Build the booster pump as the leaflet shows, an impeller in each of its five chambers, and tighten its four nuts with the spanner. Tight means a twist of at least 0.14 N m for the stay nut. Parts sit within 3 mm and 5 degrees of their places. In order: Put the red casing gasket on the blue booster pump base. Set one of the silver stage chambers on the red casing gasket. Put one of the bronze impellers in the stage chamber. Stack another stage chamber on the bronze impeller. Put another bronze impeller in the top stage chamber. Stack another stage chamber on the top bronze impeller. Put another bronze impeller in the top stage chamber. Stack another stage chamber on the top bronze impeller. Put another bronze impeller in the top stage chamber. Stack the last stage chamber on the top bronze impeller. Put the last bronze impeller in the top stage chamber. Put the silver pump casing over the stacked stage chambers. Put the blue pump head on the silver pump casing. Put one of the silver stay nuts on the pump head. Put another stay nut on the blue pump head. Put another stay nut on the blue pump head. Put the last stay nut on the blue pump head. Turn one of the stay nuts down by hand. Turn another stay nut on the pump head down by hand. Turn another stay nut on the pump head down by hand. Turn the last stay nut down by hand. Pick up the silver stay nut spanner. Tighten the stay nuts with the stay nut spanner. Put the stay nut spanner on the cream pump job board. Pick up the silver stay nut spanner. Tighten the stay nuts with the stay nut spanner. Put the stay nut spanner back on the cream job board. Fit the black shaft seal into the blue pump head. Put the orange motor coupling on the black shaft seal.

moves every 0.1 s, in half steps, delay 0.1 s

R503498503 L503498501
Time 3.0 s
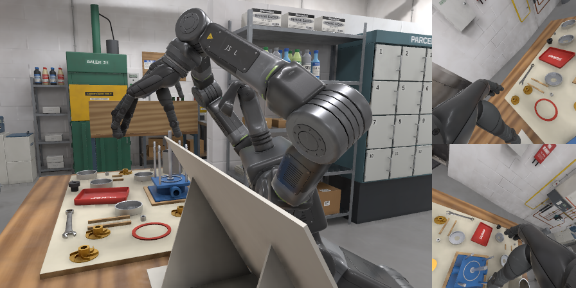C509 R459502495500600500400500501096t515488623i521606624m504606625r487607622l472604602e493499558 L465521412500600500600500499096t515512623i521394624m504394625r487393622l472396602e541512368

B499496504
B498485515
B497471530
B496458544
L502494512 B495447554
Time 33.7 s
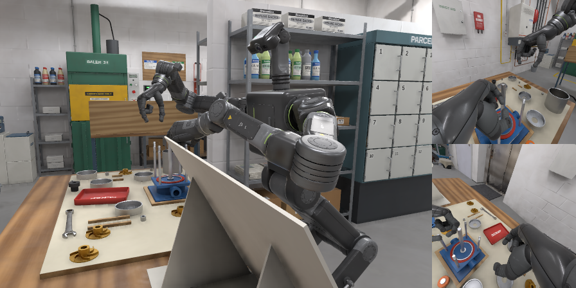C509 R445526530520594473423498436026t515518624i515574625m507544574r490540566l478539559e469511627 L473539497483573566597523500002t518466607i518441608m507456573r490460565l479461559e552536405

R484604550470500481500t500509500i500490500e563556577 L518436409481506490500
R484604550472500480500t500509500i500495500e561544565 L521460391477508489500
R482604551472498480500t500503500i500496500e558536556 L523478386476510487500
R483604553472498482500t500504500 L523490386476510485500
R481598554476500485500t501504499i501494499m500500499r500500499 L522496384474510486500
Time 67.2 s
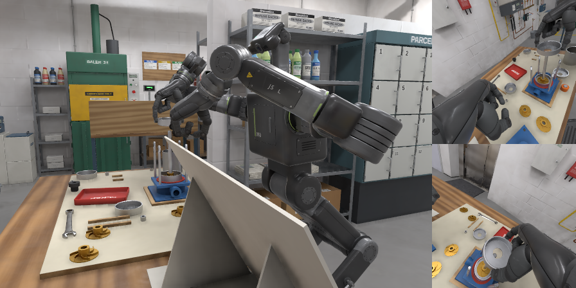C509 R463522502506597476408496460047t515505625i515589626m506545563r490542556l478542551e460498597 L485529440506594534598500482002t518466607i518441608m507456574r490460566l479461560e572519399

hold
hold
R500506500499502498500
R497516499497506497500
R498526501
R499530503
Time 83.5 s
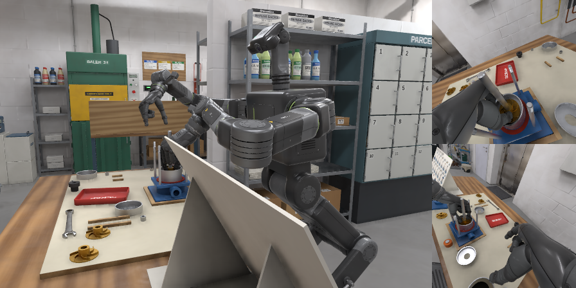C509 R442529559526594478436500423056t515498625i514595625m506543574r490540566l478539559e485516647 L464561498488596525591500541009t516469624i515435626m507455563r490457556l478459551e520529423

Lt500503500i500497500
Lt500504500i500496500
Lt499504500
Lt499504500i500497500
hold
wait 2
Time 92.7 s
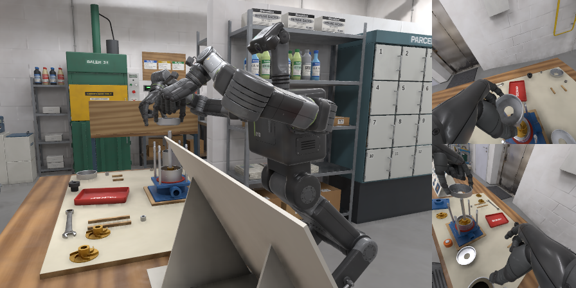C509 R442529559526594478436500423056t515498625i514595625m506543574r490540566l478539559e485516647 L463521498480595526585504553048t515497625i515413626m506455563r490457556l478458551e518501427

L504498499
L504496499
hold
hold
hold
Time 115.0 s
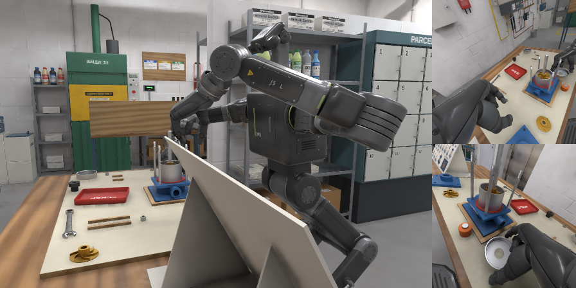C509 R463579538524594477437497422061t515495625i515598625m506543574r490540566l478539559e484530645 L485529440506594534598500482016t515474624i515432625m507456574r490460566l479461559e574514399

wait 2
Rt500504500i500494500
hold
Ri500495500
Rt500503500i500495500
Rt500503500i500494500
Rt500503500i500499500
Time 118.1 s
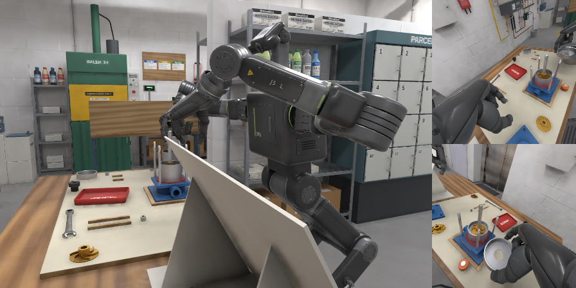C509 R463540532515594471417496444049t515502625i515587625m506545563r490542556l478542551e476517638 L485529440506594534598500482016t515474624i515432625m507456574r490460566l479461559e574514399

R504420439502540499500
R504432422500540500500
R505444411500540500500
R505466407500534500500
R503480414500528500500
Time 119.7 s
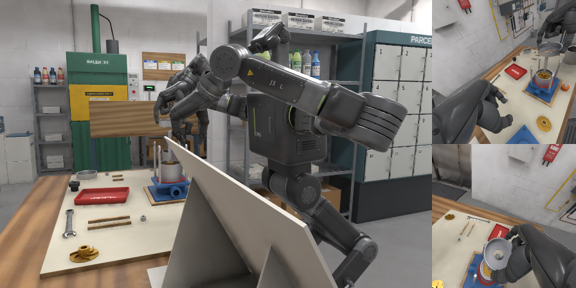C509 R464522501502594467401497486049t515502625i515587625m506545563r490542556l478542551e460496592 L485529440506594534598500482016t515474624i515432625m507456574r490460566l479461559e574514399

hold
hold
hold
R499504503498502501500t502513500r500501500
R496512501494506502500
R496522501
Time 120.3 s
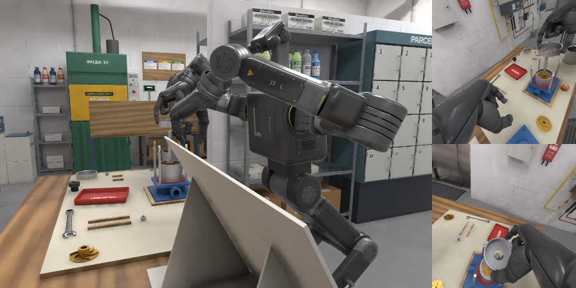C509 R464522501501594467401497488049t515502624i515587625m506545563r490543556l478542551e460496592 L485529440506594534598500482016t515474624i515432625m507456574r490460566l479461559e574514399

R499530503
R499542504
R501554504
R501568502
R501578504e494542502
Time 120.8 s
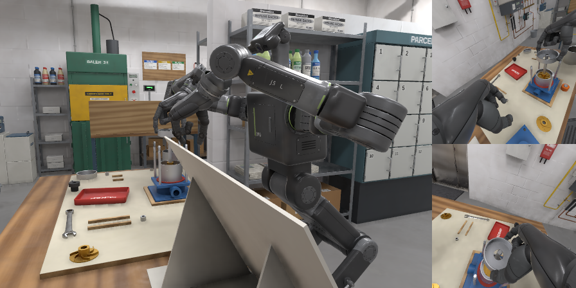C509 R463532501500594465401496490049t516502624i515587625m506545563r490543556l478542551e459502593 L485529440506594534598500482016t515474624i515432625m507456574r490460566l479461559e574514399

R501576504e495540504
R501564504e497532503
R503548501
R503536501
R503524501
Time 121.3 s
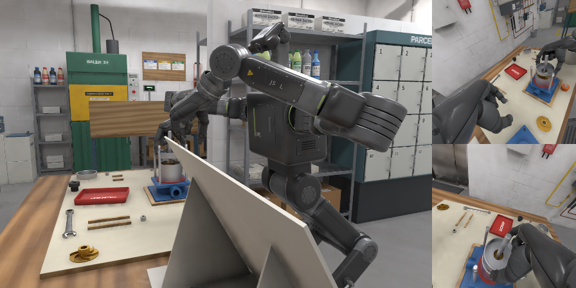C509 R463549501500594465401496490049t516502624i515587625m506545563r490543556l478542551e458511593 L485529440506594534598500482016t515474624i515432625m507456574r490460566l479461559e574514399

R501518504500502500500t500512501
R501508504
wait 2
Rt500510500i500491500
Rt500503500i500497500
Rt500499500i500501500
Rt500499500i500501500
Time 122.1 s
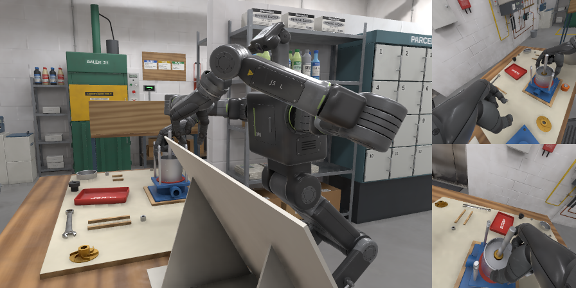C509 R463553501500594465401496491051t515501624i515588625m506545563r490543556l478542551e458514593 L485529440506594534598500482016t515474624i515432625m507456574r490460566l479461559e574514399

Rt500498500i500502500
Rt500498500i500502500
Rt500496500i500504500
Rt500498500i500506500m500499503r500499502l500499501
Rm500499507r500500504l501498505
Rt500501500m500498507r500499505l500499503
Rm500499507r500497505l501498506
Rr500497504
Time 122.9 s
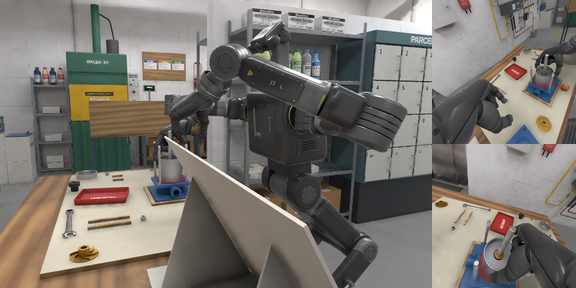C509 R463553501500594465401496491057t515497624i515595625m506544569r490543560l478540554e458514593 L485529440506594534598500482016t515474624i515432625m507456574r490460566l479461559e574514399

Rm500501503r500498503
Rr500500502l500500502
Rr500500502
Rm500500501
R501492502 L505500509t500501500
R501480502r500501501 L509506518
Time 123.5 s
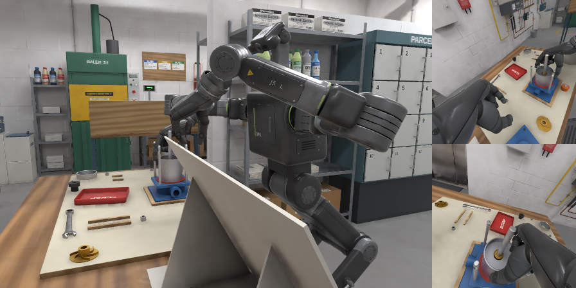C509 R463553501500594465401496491057t515498624i515595625m506544574r490540565l478539559e458514593 L485529440506594534598500482016t515474624i515432625m507456574r490460566l479461559e574514399

R501456504 L515522531
R501430504500498500500e503460503 L522546543499502503500
R495414517500492500500e507450527 L525570553497502503500
R486408539499480498500 L526586556496502501500
R477422567499470498500 L527596558496502501500
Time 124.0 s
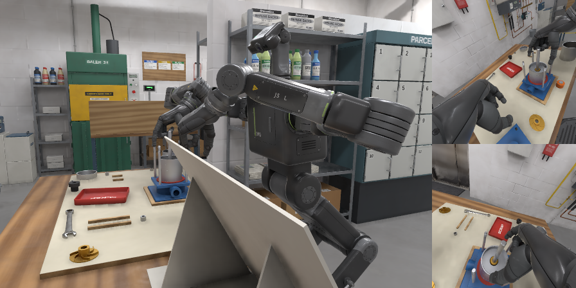C509 R462539502501594465401496487057t515498624i515595625m506544574r490540566l478539559e458507595 L489540448505594532598501482016t515475624i515432625m507456574r490460566l479461559e579516399

R466442590499464498500 L526600556496502501500
R464466602501460497500 L526596555497502503500
R462482603501460497500 L524586549497502503500
R463490600499460498500 L521570541
R465496597500458500500 L515548531
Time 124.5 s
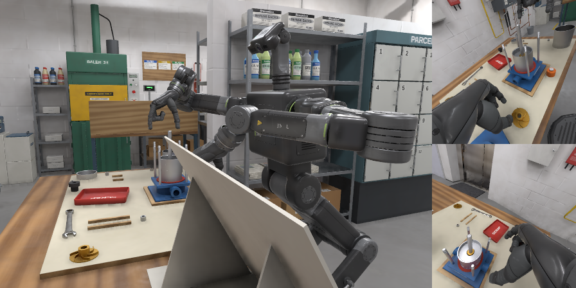C509 R455529524513594468409498458057t515498624i515595625m506544574r490540566l478539559e467508623 L495563461505595530598501480016t515475624i515432625m507456574r490460566l479461559e582521399

R464498602502458499500 L509526520
R462500603502458499500 L505510509
R462500603502462499500e553510560
R466502595502468499500
R474500577502476499500
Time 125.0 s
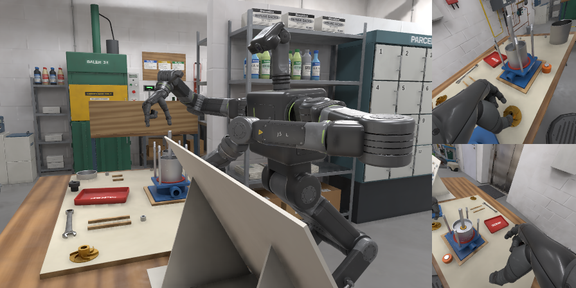C509 R446529549524594475428500430057t515498624i515595625m506544574r490540566l478539559e481515643 L496568465504595530598502480016t515475624i515432625m507456574r490460566l479461559e582523399

R481500554500484500500
R488500532500492500500
hold
hold
hold
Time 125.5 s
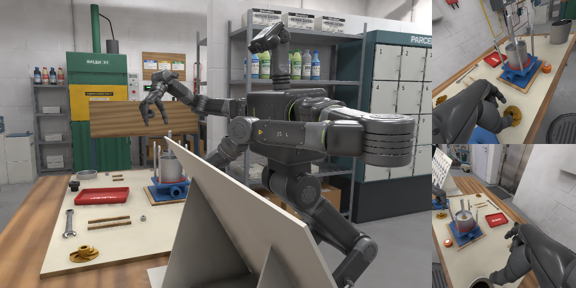C509 R442529559526594477435500424057t515498624i515595625m506544574r490540566l478539559e485516648 L496568464504595530598502480016t515475624i515432625m507456574r490460566l479461559e582523399

hold
hold
R501498497
R501498496 L501498497
hold
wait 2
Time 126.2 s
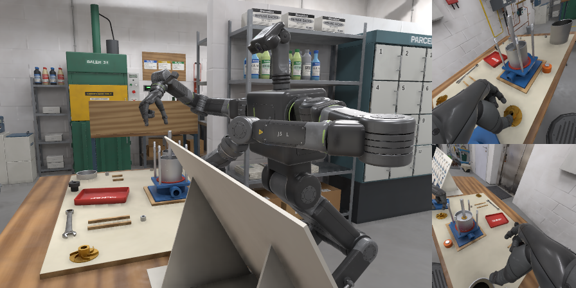C509 R442529558526594478435500424057t515498624i515595625m506544574r490540566l478539559e485515647 L496568464504595530598502480016t515475624i515432625m507456574r490460566l479461559e582523399

L500508500
L501518502
L501532502
L501538502
L500538500
L500532500
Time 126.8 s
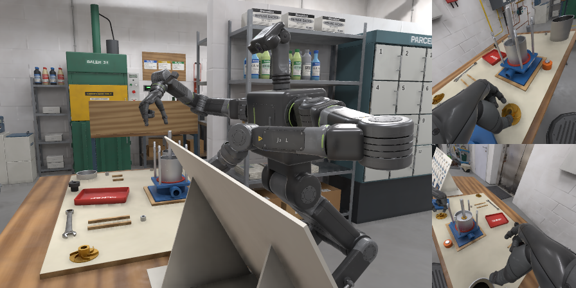C509 R442529558526594478435500424057t515498624i515595625m506544574r490540566l478539559e485515647 L496574464505595530598501480016t515475624i515432625m507456574r490460566l479461559e582524399

L500524500
L500518500498500501500
hold
hold
hold
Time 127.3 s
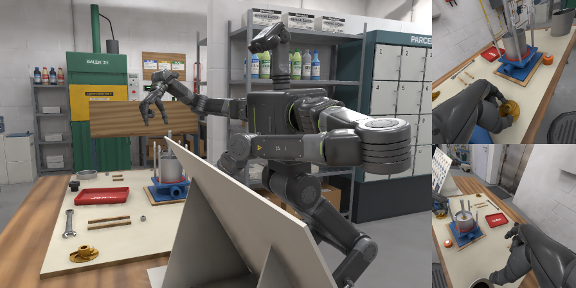C509 R442529559526594478435500424057t515498624i515595625m506544574r490540566l478539559e485515647 L496579464504596529598502480017t515475624i515432625m507456574r490460566l479461559e581526399

Lt500498500i500503500
R500498500 Lt500496500i500505500
Li500505500
Lt500495500i501505500
Li501505500
Lt500495500i500501500
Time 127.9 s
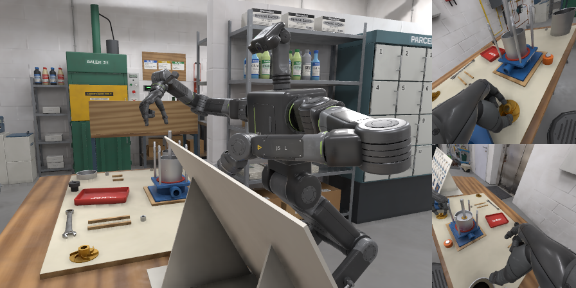C509 R442529559526594478435500424057t515498624i515595625m506544574r490540566l478539559e485515647 L496579464505596529598501480012t516473625i516437626m507456574r490460566l479461559e581526399

Lt499495500
Lt499494500
Lt499494500
Lt499493500
L500506500t499497499i500502499
Lt499493498i501507498m500500499r500500499
Lt500489496i502511497m500500497r500500497l500500498
Lt500486496i502513497
Lm500500497r500500497l501500497
Lm500500497r500500497
Lm500500497l501499498
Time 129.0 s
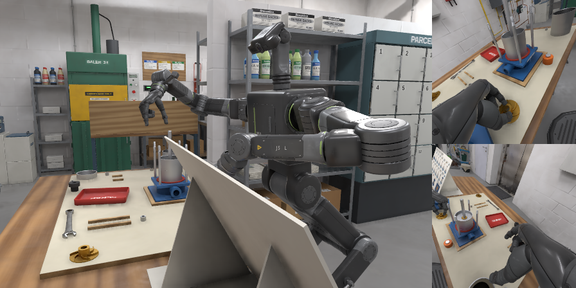C509 R442529559526594478435500424057t515498624i515595625m506544574r490540566l478539559e485515647 L496579464504596529598502480007t516469625i515438626m507456571r490460563l479461557e581526399

Li502511496m500500497r500500497l500500498
hold
Lm500500497r500499497l500500498
L502502499
L502494499m500500497r500499498l500499498
L500484500
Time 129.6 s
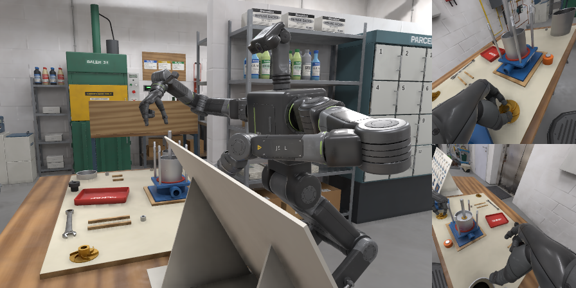C509 R442529559526594478435500424057t515498624i515595625m506544574r490540566l478539559e485515647 L496579464505596529598501480006t516468625i516438625m507456566r490459558l479460553e581526399

L500468500t500490497i501510497m500500497r500499498l500499498e503482497
L499452503500496500500t501493498i501506498m500499498l500499499
L494434508500492500500t501494499m500499500r499499500l500499500
L487418517500486500500t501493498m500500502r499499501l500500501
L477404525500480500500t501492498i501508498
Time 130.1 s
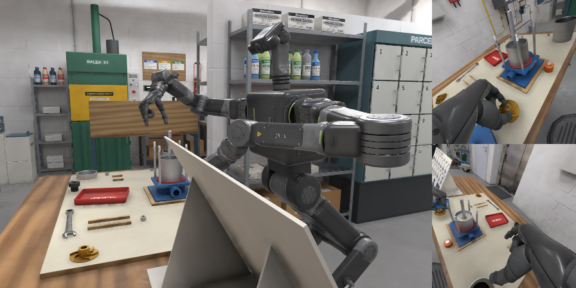C509 R442529559526594478435500424057t515498624i515595625m506544574r490540566l478539559e485516647 L495569465503596529599501483008t515469625i516438625m507455563r490458557l478459552e581523399

L472398533500474500500t501490497i501509498m499500500
L465396540500472500500t501489497i501510497r500499499l501500499
L460398544500470500500t501488497i501512497m500499498
L457400547500468500500t502488496l500499499
L455406552500468500500e388440531
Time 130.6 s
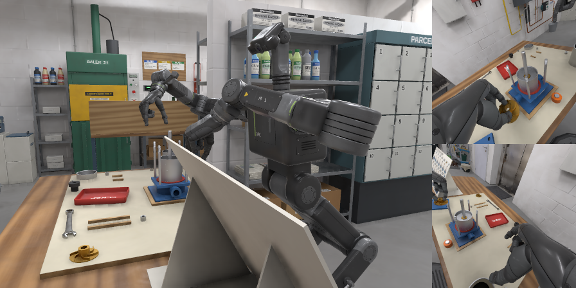C509 R442529559526594478435500424057t515498624i515595625m506544574r490540566l478539559e485516647 L486542475496596529600502509007t515468625i515438626m507455563r490457557l478459551e558515401

L452410555500468500500i502512496r500500499
L449416559500470500500
L444422564500472500500
L443438567500474500500
L442458565501478502500
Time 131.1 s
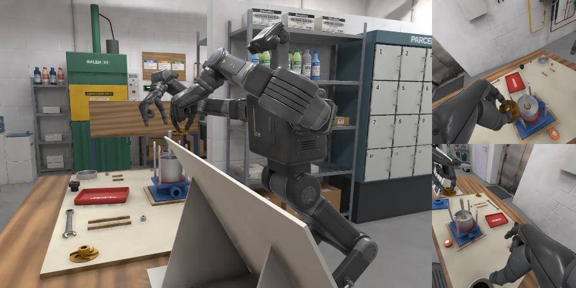C509 R442529559526594478435500424057t515498624i515595625m506544574r490540566l478539559e485516647 L473524488490596527595501531007t516468624i515438625m507455563r490457556l478458551e537502411

L453480553501484502500
L467496537501490502500
L483504519
L494502506
hold
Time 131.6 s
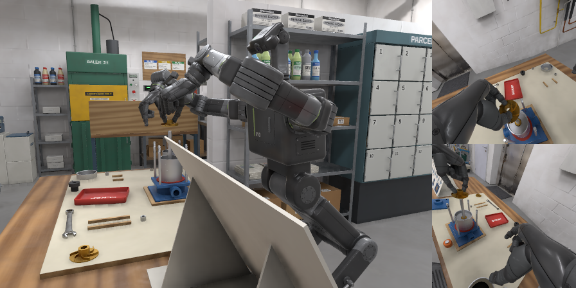C509 R442529559526594478435500424057t515498624i515595625m506544574r490540566l478539559e485516647 L464521498487596526591501541007t516468624i515438625m507455563r490457556l478458551e522495424

hold
hold
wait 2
L506498498
hold
hold
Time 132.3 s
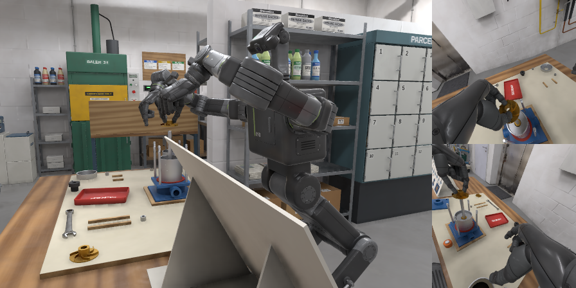C509 R442529559526594478435500424057t515498624i515595625m506544574r490540566l478539559e485516647 L464521498487596526591502540007t516468624i515438625m507455563r490457556l478458551e522496424

hold
L504508499498498501500
L504520499496498501500e498502501
L504530499e499506498
L502532499
L504542499
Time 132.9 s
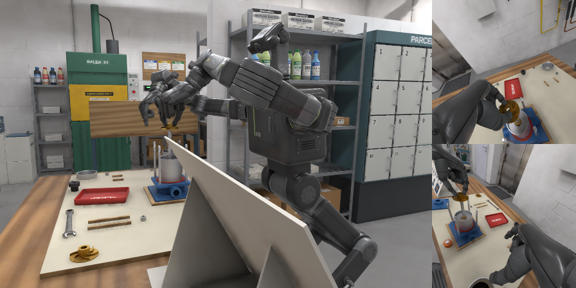C509 R442529559526594478435500424057t515498624i515595625m506544574r490540566l478539559e485516647 L464525498486596525591503541007t516468624i515438625m507455563r490457556l478458551e522496424

L502552499
L504568499
L504574499
L504570499
L502558499e498532494
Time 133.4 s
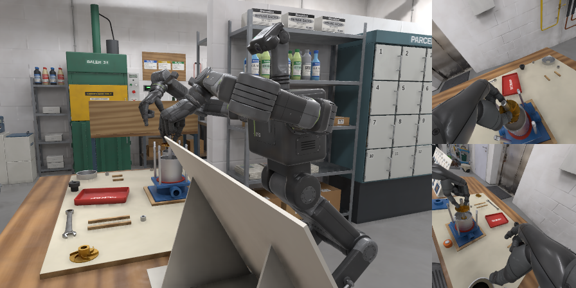C509 R442529559526594478435500424057t515498624i515595625m506544574r490540566l478539559e485516647 L464539498486596525591503541007t516468624i515438625m507455563r490457556l478458551e521504423

L504544499e501520496
L504534499
L504524499
L502518499
hold
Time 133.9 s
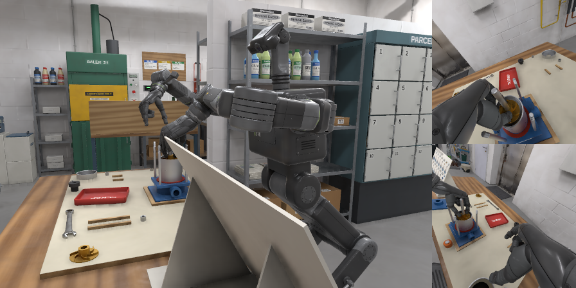C509 R442529559526594478435500424057t515498624i515595625m506544574r490540566l478539559e485515647 L464550498486596525591503541007t516468624i515438625m507455563r490457556l478458551e521510422

hold
L503498497
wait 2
Lt501494499i501506499
Lt499500500i500501500
Lt500501500i500499500
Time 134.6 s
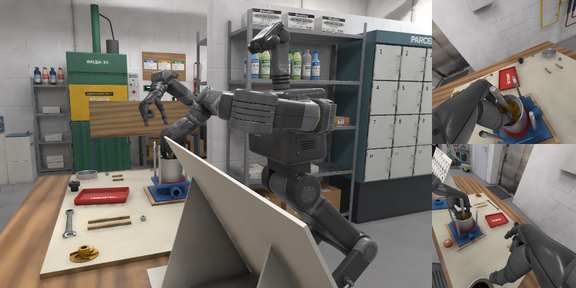C509 R442529559526594478435500424057t515498624i515595625m506544574r490540566l478539559e485515647 L464551498486596525591503541008t516469625i515437626m507455563r490457556l478458551e521511422

Lt500501500i500498500
Lt500502500
Lt500503500i500497500
Lt499505500i499496500m500502503r500501504l501502502
Lt499505500i500497500m500501503l500501503
Lt499505500m500501508r500502507l501502505
Lt498504500l500501503
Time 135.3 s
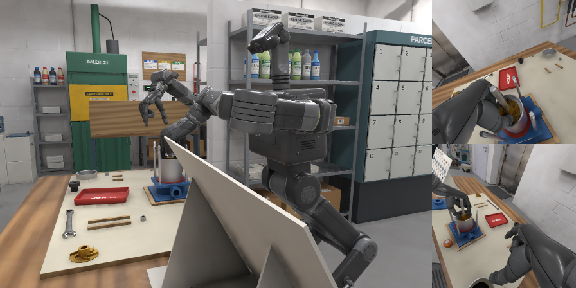C509 R442529559526594478435500424057t515498624i515595625m506544574r490540566l478539559e485515647 L464551498486596525591503541015t516474624i515432626m507456565r490458559l478459553e521510422

Lr500499503l500500502
Lm499500502r500500502l500500502
Lt499500500m499500502r500500502
Lr500501503
Lm500500502r500500501l501500502
R501498497t500498500i500503500 L502496499t500499500m500500502r500501501
R490498497 L502486499
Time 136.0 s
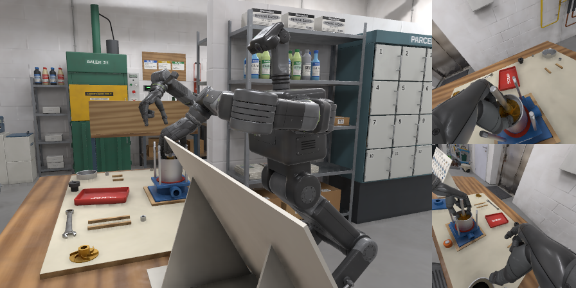C509 R442529559526594478435500424057t515498624i515595625m506544574r490540566l478539559e485515647 L464551498486596525591503541018t514477624i516432626m506457573r490459566l478460558e521510422

R475502496500504500500t500498500 L504468499t500499500l500501501
R451510494501510502500 L505440490501506502500t500499500
R433520492501514502500 L509420478501512502500
R418532489501520502500 L519418446503518501500
R409544488501526502500 L530428417504526499500e593488433
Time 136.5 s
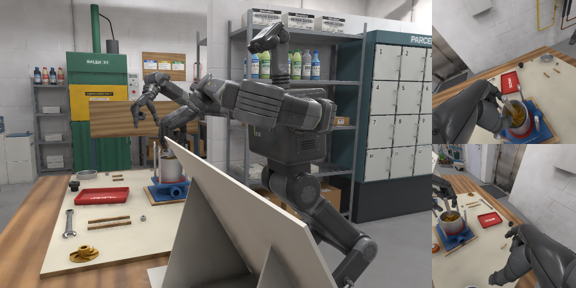C509 R431532558525594476430500428061t515495624i515598625m506544574r490540566l478539559e482516644 L465540496487596525593503537016t515475624i516432626m506457574r490460566l478461560e523506420

R404554487499530503500 L537448396504532499500e621502421
R407558489499532503500 L540462386504534499500e626518430
R407560490499534504500 L541476383504536499500e625534441
R408562492501534504500 L541486383506536498500e620534455
R407564490501534504500 L541492383504536499500
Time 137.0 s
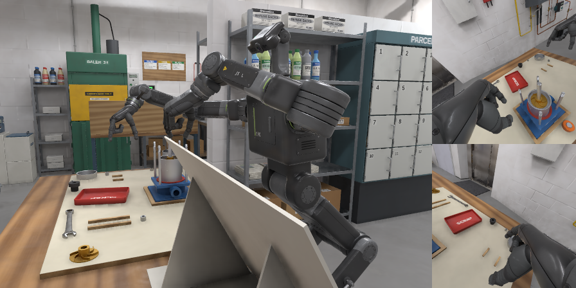C509 R405548555516594470413499451061t515495624i515598625m506544574r490540566l478539559e473521634 L475529467497595532600501508016t515475624i516432626m506457574r490460566l478461560e556510402

R409562490499534504500e472516457 L541494383504534499500
R409562490499532504500e469514449 L538496393502530499500
R408560492501530504500e466514440 L536498404502526499500
R414556492501526502500e469516437 L528498429502518499500
R425546493501520502500 L517500453499510498500
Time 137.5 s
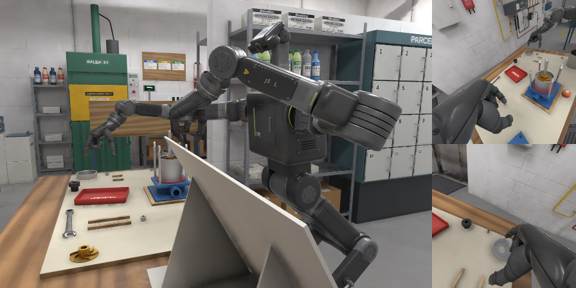C509 R384562552507594468404498472061t515495624i515598625m506544574r490540566l478539559e467524624 L483529444504594534599501486016t515475624i516432626m506457574r490460566l478461560e572514399

R443532495499514503500 L509498478
R461518497499508503500
R481508500 L504498501500500500500
R494500500501502502500 L503498501
L503498501
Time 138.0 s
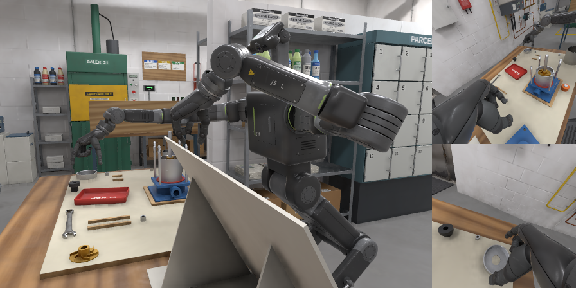C509 R373568551504594467402497480061t515495624i515598625m506544574r490540566l478539559e463527613 L485529440506594534599500483016t515475624i516432626m506457574r490460566l478461560e575514399

hold
hold
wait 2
R503496503 L499498504
hold
hold
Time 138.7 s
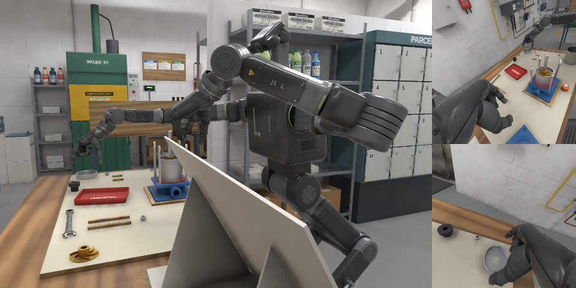C509 R373568551504595468402497480061t515495624i515598625m506544574r490540566l478539559e463527613 L485529440506594534599500483016t515475624i516432626m506457574r490460566l478461560e575514399

R501498502
hold
hold
R503512501
R504526501
R504542501
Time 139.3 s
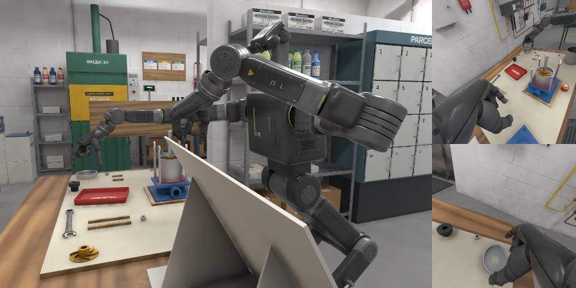C509 R373570551504595468402497480061t515495624i515598625m506544574r490540566l478539559e463527613 L485529440506594534599500483016t515475624i516432626m506457574r490460566l478461560e575514399

R503544501
R501540502
R501528502
R503514501
hold
